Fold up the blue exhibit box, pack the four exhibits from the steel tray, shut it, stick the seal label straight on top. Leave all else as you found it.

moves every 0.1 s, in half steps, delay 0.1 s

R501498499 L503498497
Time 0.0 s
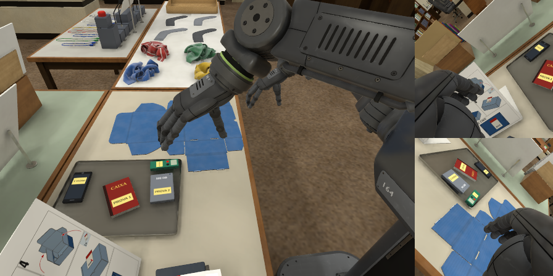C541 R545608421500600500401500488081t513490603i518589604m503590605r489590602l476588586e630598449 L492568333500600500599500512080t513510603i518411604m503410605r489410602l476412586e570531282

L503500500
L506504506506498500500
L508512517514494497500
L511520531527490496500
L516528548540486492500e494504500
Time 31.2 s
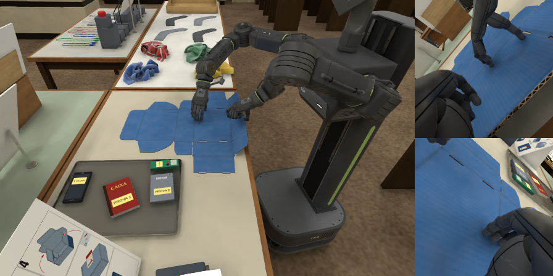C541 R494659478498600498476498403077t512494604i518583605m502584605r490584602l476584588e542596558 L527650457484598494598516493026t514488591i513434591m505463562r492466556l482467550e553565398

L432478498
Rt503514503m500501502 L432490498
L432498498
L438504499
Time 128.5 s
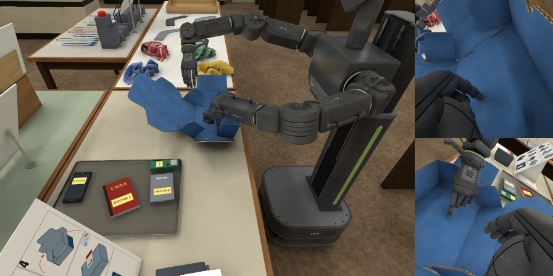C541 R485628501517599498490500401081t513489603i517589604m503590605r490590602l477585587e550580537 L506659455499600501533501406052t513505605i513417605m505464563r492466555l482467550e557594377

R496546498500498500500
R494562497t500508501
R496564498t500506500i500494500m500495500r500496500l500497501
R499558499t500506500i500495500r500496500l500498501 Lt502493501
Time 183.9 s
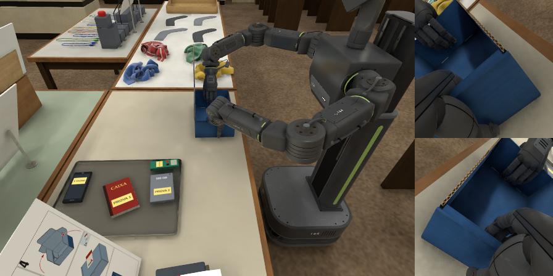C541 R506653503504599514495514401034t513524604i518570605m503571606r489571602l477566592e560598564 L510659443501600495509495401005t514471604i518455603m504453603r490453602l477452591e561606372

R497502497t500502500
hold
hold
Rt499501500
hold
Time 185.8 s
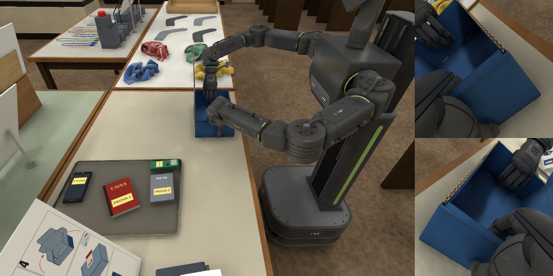C541 R506653503503600503495503400020t513531603i518562605m503565605r490566602l477565592e563601567 L510659443501600495510495401005t514471604i518455603m504453603r490453602l477452591e561606372

R499500499489500500500t501515494i500493499r500497500l500499500
R499500499490500501500t502516494i500492499m500496499l500499500
Rt502517493i499491498m500495499
Rt502518492r500497500l500499500
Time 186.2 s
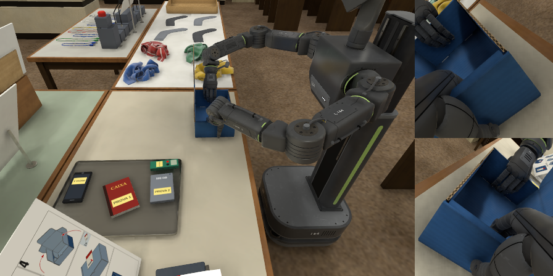C541 R506653503503600497495497400018t513532603i518562605m503564605r490565602l477564592e564602568 L510659443501600495510495401005t514471604i518455603m504453603r490453602l477452591e561606372

R499502496499500499500t502519492i499490498m500495499
Rt503520491i500490498m500495499r500497499l500498500
Rt503521490m500495499r500496499
Rt503523489i500489497m500494498
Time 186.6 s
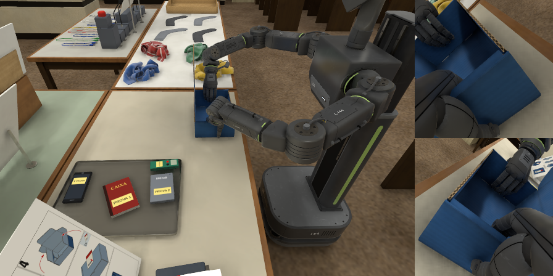C541 R506653503503600496495496400016t513533603i517560605m503563605r489564602l477563592e564602568 L510659443501600495510495401005t514471604i518455603m504453603r490453602l477452591e561606372

Rt503524488
Ri500489497l500498500
Rt504525487i500489497
R497500494t504526486i500488497r500497500
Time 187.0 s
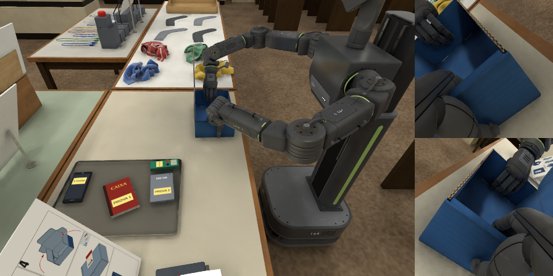C541 R506653503503600496495496400015t513533603i518559605m503561604r489563602l477562592e564603569 L510659443501600495510495401005t514472604i518455603m504453603r490453602l477452591e561606372

Rl500498500
Rr500497500
Rr500496499
Ri499490497
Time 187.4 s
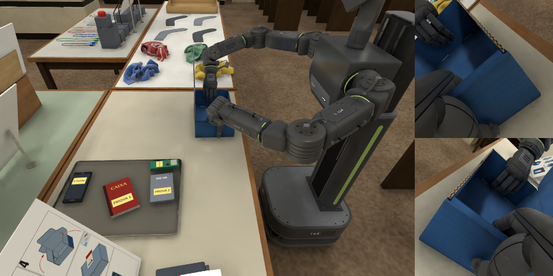C541 R506653503503600496495496400013t513534603i518558605m503561604r489562602l477561592e564602568 L510659443501600495510495401005t514472604i518455603m504453603r490453602l477452591e561606371

Rm500496499l500498500
hold
hold
hold
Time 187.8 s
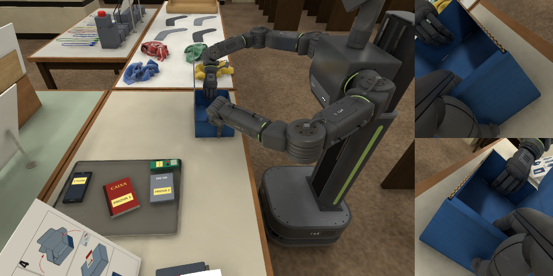C541 R506653503503600496495496400012t513534603i517558604m503560604r489561602l477561592e564602568 L510659443501600495510495401005t514472604i518455603m504453603r490453602l477452591e561606371

hold
hold
R499500499497500500500
R499500501493500501500i500491498
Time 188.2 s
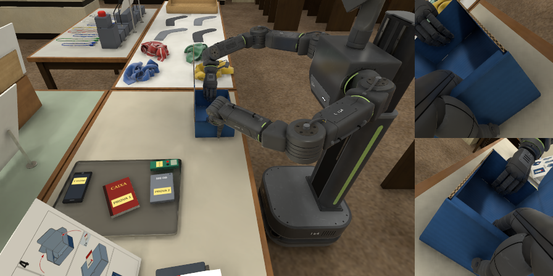C541 R506653503503600496495496400012t513534602i517558604m503560604r489561602l477561592e564603569 L510659443501600495510495401005t514472604i518455603m504453603r490453602l477452591e561606371

R497498506490500501500l500498500
R498498507490500501500t503523487
R497500508492502500500t503523487i499488497m500494499
R498500510492502500500t503522488r501496499
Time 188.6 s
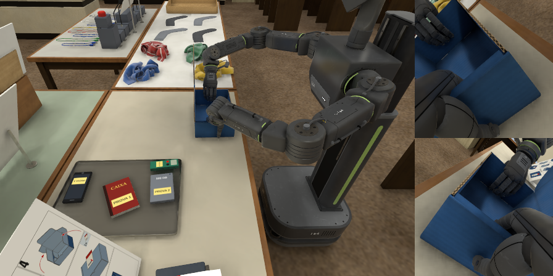C541 R506652504502600491496491400009t513537602i518558605m503560604r489561602l477562592e565604570 L510659443501600496510496401005t514471604i518455603m504453603r490453602l477452591e561606371

R497498511493502498500i500487496
R497498511i500487496m501493498
Rt502521488
hold
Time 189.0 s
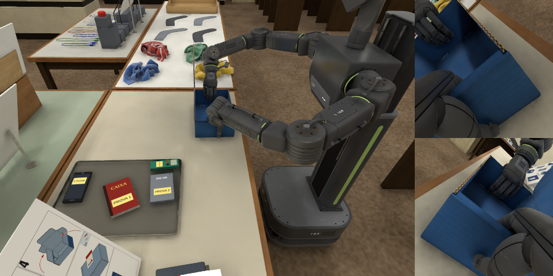C541 R506652504503599489497489401008t513539602i518558605m503560605r490561602l477563591e566605570 L510659443501600496510496401005t514471604i518454603m504453604r490452602l477452591e561606372

Ri499486496
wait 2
R497498511494504500500
R497498517492504500500
R497498520
R495498521492506500500t503521488m500493498r500497500l500497500
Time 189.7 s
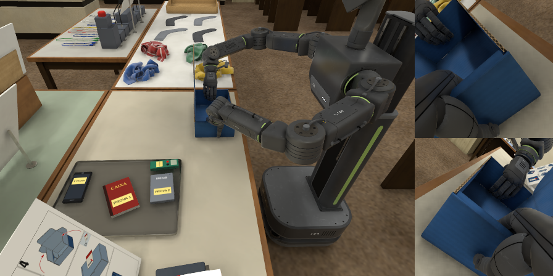C541 R506652505503599488498488401007t513539601i517558605m504560605r490561602l477563591e566605571 L509659444501600496509496401005t514471604i518454603m504453604r489452602l477451591e561606372

R495498521492506500500
R497498520
hold
hold
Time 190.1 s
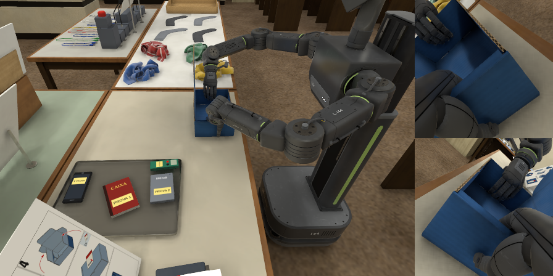C541 R506653506502599486498486401006t514541601i517558605m503560605r490561602l477565591e567605571 L509659444501600495509495401004t514470604i518454604m504452604r489452602l476451591e561606372

Rt503520488i500485495m500492497r500496499l500496501
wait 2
Rl501501501
Rl500511498
Rl502512497
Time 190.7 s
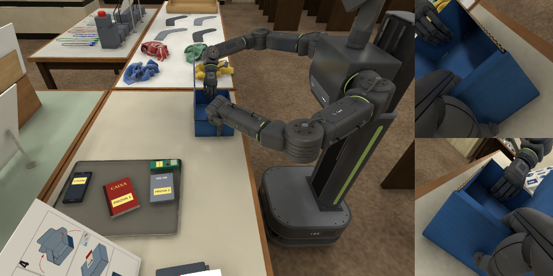C541 R506653506502599486498486401005t514541601i517558605m503560605r489561602l478573591e567605571 L509659444501600495509495401004t514470604i518454604m504452604r489451602l476451591e561606372

Rl502511496
Rl501511495
Rl499510495
R496498510496504498500r500495499l497510494
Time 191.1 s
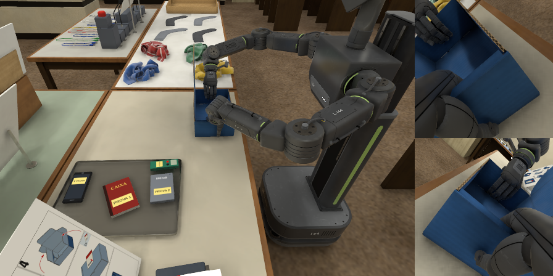C541 R506652507502599485496485401004t514543600i518559605m503560605r490562602l478588585e567606572 L509659444501600495509495401004t514470604i518454604m504452604r489452602l476451591e561606372

Rl495507496
hold
hold
R497504508503502500500
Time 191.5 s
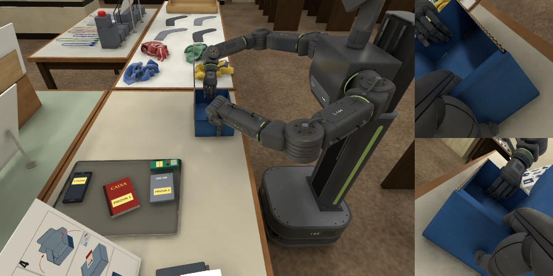C541 R506652507503599484496484401004t514543600i518559605m503560605r489562602l473595580e567606572 L509659444501600495509495401004t514470604i518454604m504452604r489452602l476451591e561606372

R497512506510502499500
R498518504518502499500
R499524501524502496500
R499528499527502496500
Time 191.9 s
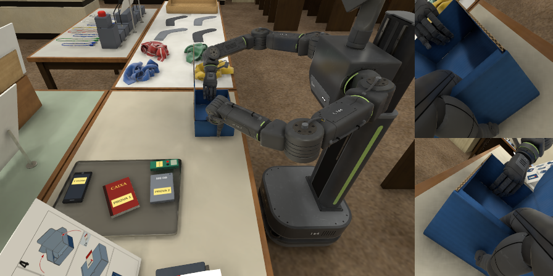C541 R506654507502600491496492400004t514543600i518559605m503561604r489562602l473595580e566605571 L509659444501600495509494401004t514470604i518454603m504452604r489452602l476451591e561606372

R499532499527502496500
R499534499526502498500l501496503
R499532499523502498500 L504536490
R499528499517502498500 L504538490
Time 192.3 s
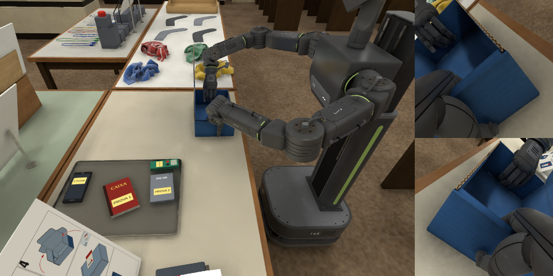C541 R506656507503600504495504400004t514543600i518559605m503561604r489562602l474592583e564603568 L509659444501600494509494401004t513470604i518454603m503452604r489452602l476451591e561606373

Rl501496503
R499526501
R499528501l500499500
R499530501
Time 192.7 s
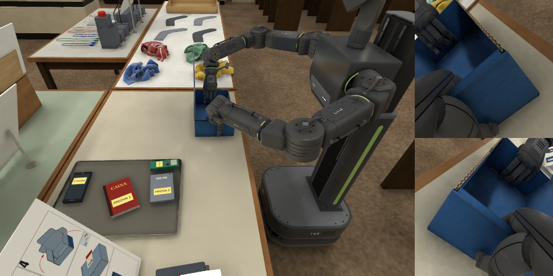C541 R506656507503600506495507400004t513542600i518558604m503560604r489562602l475589585e563602568 L509659444501600494509494401004t513470604i518454603m503452604r489452602l476451591e561606373

R499528499
R499528499l499504497
R499528496
R499528496
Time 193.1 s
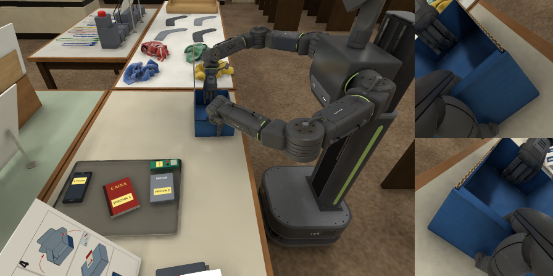C541 R506657506503600507495507400004t513541600i517557604m503559604r489561602l475589585e563603567 L509659444501600494509494401004t513470604i518454603m503452604r489452602l476451591e561606373

R499528496l500504497
hold
Rl499504497
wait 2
R500518497t502511495i500493498m500497499r500498500l500501500 L502524493t500491497i500503499m500501500r500501499
R499510496503500494500t500501500i500500501m500499500r500500501l501499501 L500510494503498492500t500501500i500501500m500501500r500501500
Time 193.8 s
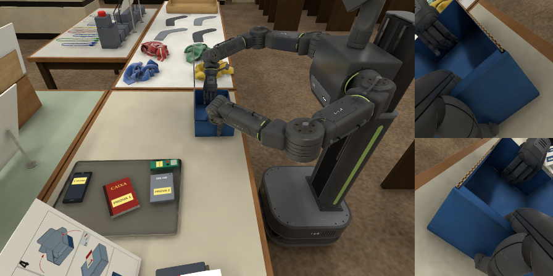C541 R506657506502600506494507400004t513540601i517556604m503558603r489560602l474592583e563603567 L509659444501600494509494401004t513470604i518454603m503452604r489452602l476451591e561606373

R499502496t500499500i500501500m500501500r500501500 L497498497503496492500i500499500m500499500r500499500l500499500
R499494496500500494500t500499499i500502500m500502500r500502500 L496486498504496493500t500501500i500498500m500498500r500498500l500498500
R499490493499502496500t500499499i500502499m500503500r500503499 L496482498506496494500t500501500i500498500m500497500r500497500l500497500
R502480490497502497500t500499500i500503500m500503500r500504500 L499474499507496496500t500502500i500497500m500497500r500496500l500496500
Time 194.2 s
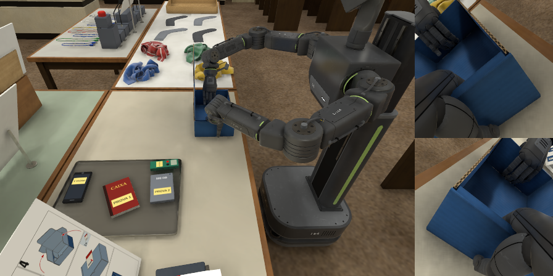C541 R505657505504600507495507400009t513537601i518558604m503560604r489561602l475591584e563603567 L509658444504600495510495401009t513473605i518452604m503451604r489450602l476450591e561606373

R504448490494504497500t500483502i500509501m500509501r500509500l500499501 L501448499506496497500t500509500i500490501m500491501r500489500l500492501
R507412493494506497500t500473502i500512501m500511501r500509500l501498501 L503420500506494497500t500516499i500484501m500487501r500485500l500486501
R510386502494512497500t500473502i500509501m500508501r500506500e510454513 L503398500504494496500t500517499i500484501m500486501e500454494
R519380515494520497500t500486501i500503501m500502501r500501500l501498501e522446526 L506390503506492494500t500509500m500489501r500491500l500488499
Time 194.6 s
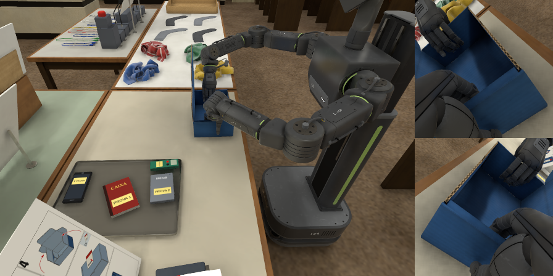C541 R506647504506600504492504400037t513519604i518568605m503569605r489570602l476589585e564599568 L508649444506600499513498401031t513484604i518440605m503440605r489438602l476439593e561602371

R540398542496536498500i500499500m500498500r500498500 L527398513506486494500i500495500m500494500l501493499
R561422569496552498500t500501500i500498500m500497500l500498501 L553410527506480494500
R577442592497564497500m500498500 L578428539503474494500t500499500
R585452601497570497500l500499501 L594440549502470496500
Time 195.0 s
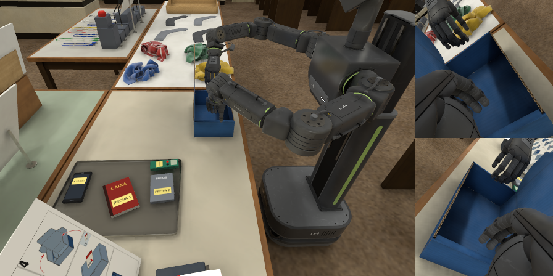C541 R512632511507600500472502404046t513510604i518568605m503568605r489569602l476587586e576592580 L513633447508600502521500402045t513490604i518433605m503432605r489432602l477430592e563594368

R588456604497572497500 L599448552502468496500
R584462600497570497500 L598456550503470494500
R561472572499552499500 L573470536502478496500
R536486540
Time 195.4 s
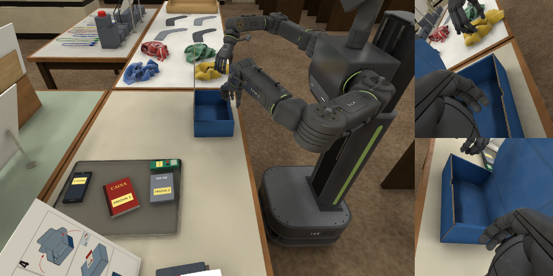C541 R525624528507600496437501422045t513511604i518568605m503568605r489569602l476587586e597592592 L528625455510599504537500407045t513490604i518433605m503432605r489432602l477430592e565588366

Rl500499501 L517494506
Rl500498501
Rl500497502
Rl500497502
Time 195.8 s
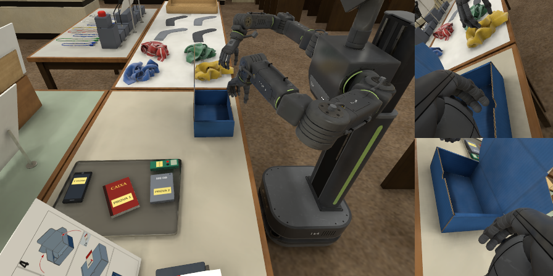C541 R528623531507600495431501428045t513511604i518568605m503568605r489569602l476585587e600592593 L531623457511599505540500408044t513490604i518433605m503432605r489432602l477430592e566588366

Rl500496502
Rl501496502 L501500499
R504498499l501496502 L503500497
R506496497l500496502
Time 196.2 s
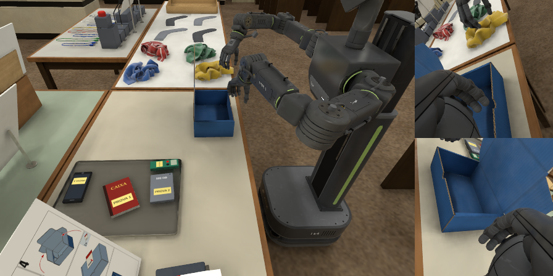C541 R528623531507600495431501428045t513511604i518568605m503568605r489569602l477581589e600592593 L532623457511599505540500408044t513490604i518433605m503432605r489432602l477430592e566588366

Rl500496501
Rl500496501 L503498497
Rl500497501
Rl500497501
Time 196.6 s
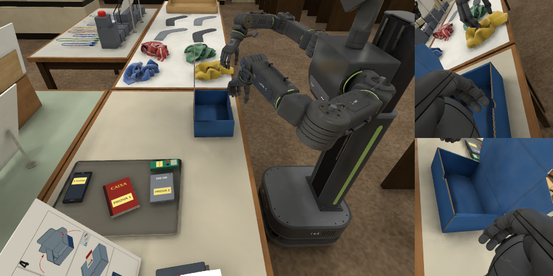C541 R529623531507600495431501428045t513511604i518568605m503568605r489569602l477575591e600592593 L532623457511599505540500408044t513490604i518433605m503432605r489432602l477430592e566588365

Rl500496500
Li500498500
Rl500498500 Lt500507501i500490500m500495500r500498500
Rl500499500 Lt499521499i500476496m500482498r500489499l499495499
Lt498532492i500469491m500471494r500476495l498485495
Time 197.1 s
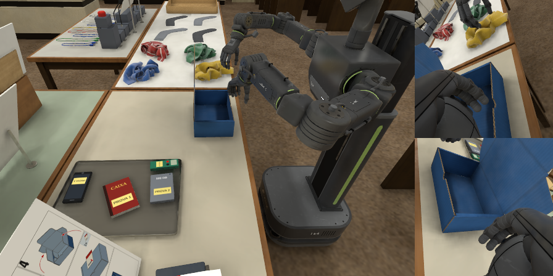C541 R529623531507600495431501428045t513511604i518568605m503568605r489569602l477571592e600592593 L532623457511599505540500408060t513497605i518422605m503426605r489429602l477429591e566588365

Lt498532486i500471488m500466488r500467490l498474487
Lt500523485i500481489r500470487l498472481
Lt501512490i500488492r500480490l500482487
Lm500493495r500490493l500492493
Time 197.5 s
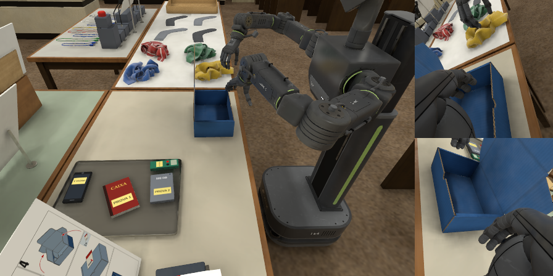C541 R529623531507600495431501428045t513511604i518568605m503568605r489569602l477570592e600592593 L532623457511599505540500408080t512530591i518393592m503394594r489393590l475399575e566588365

Li500497498l500496495
Ll499497496 B500501499
B501504493
B502509482
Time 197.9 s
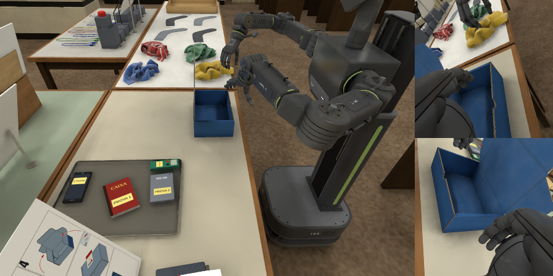C541 R529623531507600495430501428045t513511604i518568605m503568605r489569602l477570592e601592592 L532623457511599505540500408080t512531589i518390590m503390591r489389587l475397572e565588365

B502516470
B503522460
B505527450
B506532441
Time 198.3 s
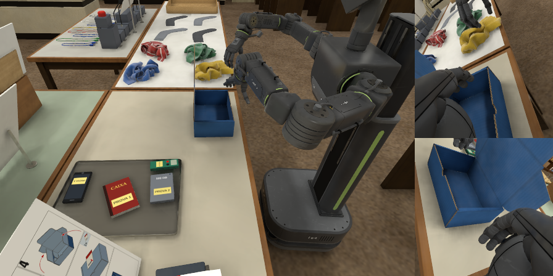C541 R535623535506600495423501436045t513511604i518568605m503568605r489569602l477570592e614592588 L530623460511599503529500404080t512531589i518390590m503389591r489389587l475397572e553588366

B507536433
R501500499 B508539427
B509541422
B509543420
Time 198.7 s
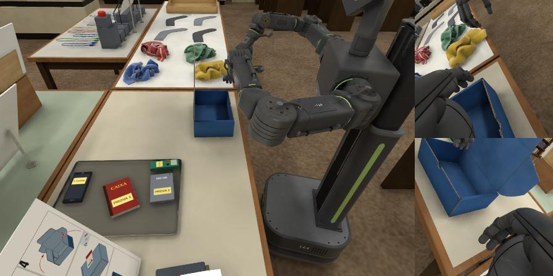C541 R548623539505600493411501454045t513511604i518568605m503568605r489569602l477570592e636592575 L527623468512599501509500400080t512531589i518390590m503389591r489389587l475397572e530588370

B509544418
B509544419
B509542421
B509540424
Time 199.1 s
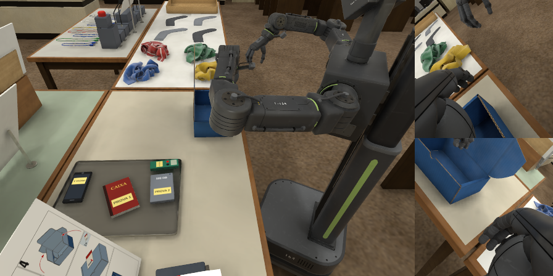C541 R563623541503600492403501476045t513511604i518568605m503568605r489569602l477570592e657592555 L526623476512599498485500401080t512531589i518390590m503389591r489389587l475397572e506588381

B508538429
B506534437
B505529445
B505524454
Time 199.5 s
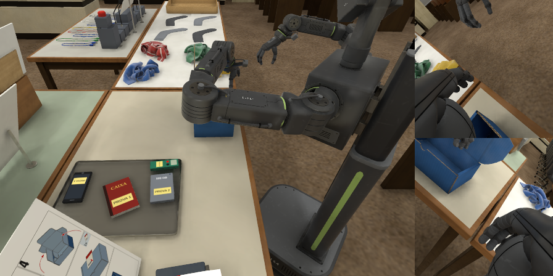C541 R577623540502600492400501496045t513511604i518568605m503568605r489569602l477570592e670592536 L527623484511599496465500406080t512531589i518390590m503389591r489389587l475397572e490588394

B504519465
B502513476
B500507488
hold
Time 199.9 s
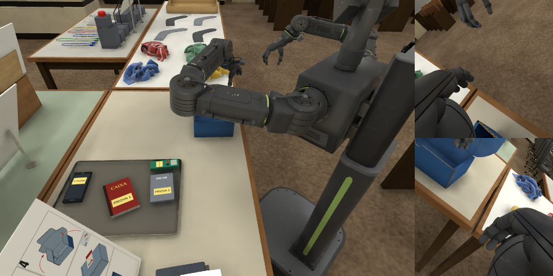C541 R580623539501600492400502502045t513511604i518568605m503568605r489569602l477570592e675592528 L528623486511599495460500409080t512531589i518390590m503389591r489389587l475397572e484588400

hold
hold
hold
hold
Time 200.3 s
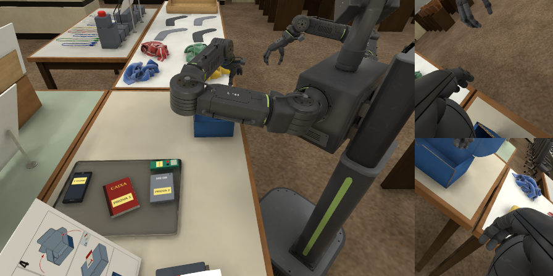C541 R580623539501600492400501502045t513511604i518568605m503568605r489569602l477570592e674592528 L528623486511599495460500408080t512531589i518390590m503389591r489389587l475397572e484588399

hold
hold
L497494491i500502501m500500501r500500501l500500499
L478466454509500497500t500494505i500507505m500506505r500506505l502506506
L457434411517500495500t500490508i500512509m500512509r500512509l502511510
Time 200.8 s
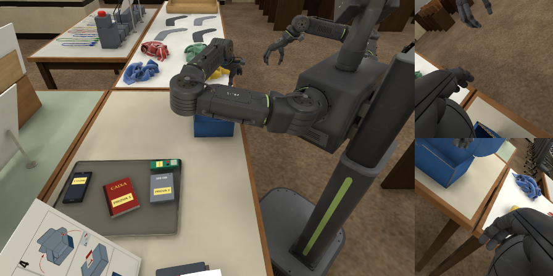C541 R580623539501600492400501502045t513511604i518568605m503568605r489569602l477570592e674592528 L527622485511599496460501408080t512530590i518392591m503390592r489390589l475399574e483588397

L441410374523500492500t500489508i500511508m500512509r500512509l501511510
L433400357526502492500t500492506i500511508m500512508r500511508l500510508
L431400353526502492500i500512507m500512507r500511507l500507505
L430406351524500491500t500497502i500512506m500512505r500512505l500505503
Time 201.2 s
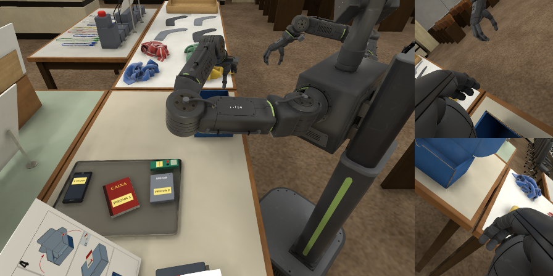C541 R580623539501600492400501502045t513511604i518568605m503568605r489569602l477570592e675592528 L517607465515598510460515410080t512519599i518406602m503406603r489405599l477413586e485589371

L433426343520494492500t500496502i500507503m500506502r500508503
L436450334519488493500t500494503i500504501m500504500
L440484327513480496500t500492504i500503501m500503500r500503500
L443514325506474497500t500495502e627530343
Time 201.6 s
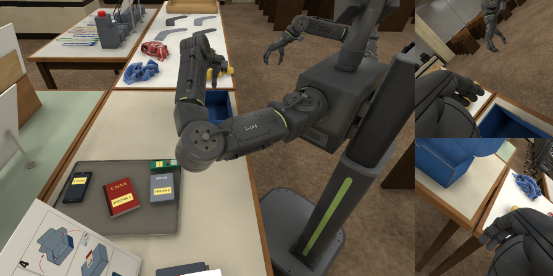C541 R580623539501600492400501502045t513511604i518568605m503568605r489569602l477570592e674592528 L507598440517596523466527410080t512513602i518414605m503413605r489413602l477416588e498593343

Re500504503 L442536329500466497500t500495502e640534363
L434550336497460497500t500496501e641536387
L414554349496448496500t500496501
L393556367493438496500
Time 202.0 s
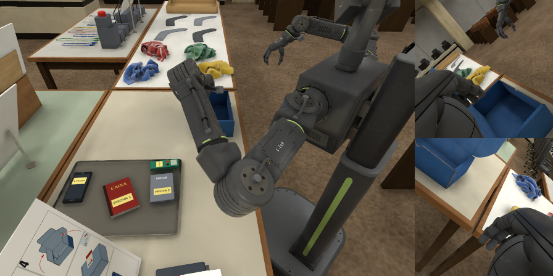C541 R580623539501600492400501502045t513511604i518568605m503568605r489569602l477570592e674593528 L494605411513595527491529405078t512506604i518416606m503415605r489415602l477416588e520598322

L374550391489428494500
L359546413487424493500
L350542433489420491500
L346540446489418491500e483480508
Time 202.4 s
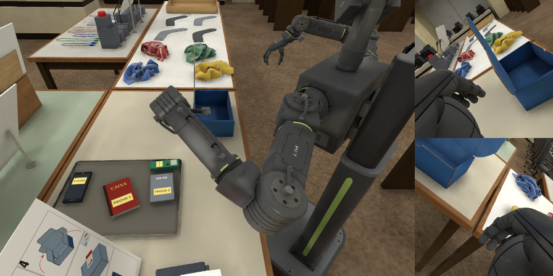C541 R580623539501600492400501502045t513511604i518568605m503568605r489569602l477570592e674593528 L474612398508596526526524406078t512506604i518416606m503415605r489415602l477416588e528597318

L346538451487418493500e470478515
Re500496500 L347536455487418493500e458480523
L345534457487418493500
L345534457489418494500
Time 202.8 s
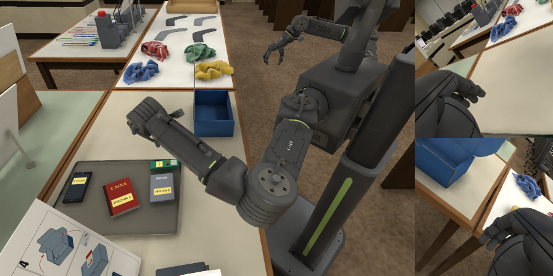C541 R580623539501600492400501502045t513511604i518568605m503568605r489569602l477570592e674592528 L449618390503597522566515426078t512506604i518416606m503415605r489415602l477416588e522593322

L345534457489418494500
L345536457489416494500
L344536458487416493500
L344538458487416493500
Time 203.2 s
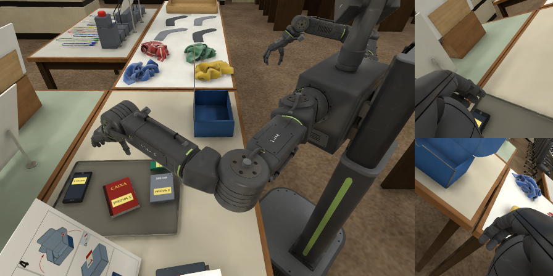C541 R580623539501600492400501502045t513511604i518568605m503568605r489569602l477570592e674592528 L424624383500599517592507462078t512506604i518416606m503415605r489415602l477416588e510592330

L345544460489418494500
L354554463489422494500
L386580470490438496500
L425600480492458497500
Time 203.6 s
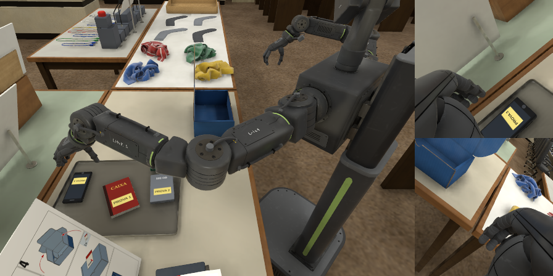C541 R580623539501600492400501502045t513511604i518568605m503568605r489569602l477570592e674592528 L400632377499599512600501503078t512506604i518416606m503415605r489415602l477416588e495597347

L464584488493476501500
L485550493
hold
hold
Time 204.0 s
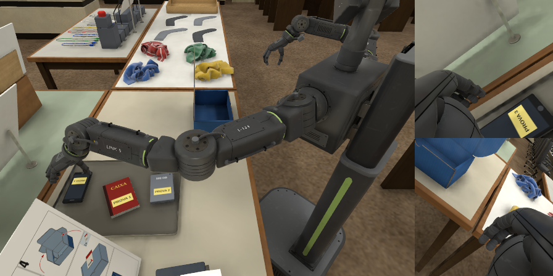C541 R580623538501600492400501502045t513511604i518568605m503568605r489569602l477570592e674592528 L395643375498600509599501513078t512506604i518416606m503415605r489415602l477416588e492600353

hold
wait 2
L503498500
L503496503
hold
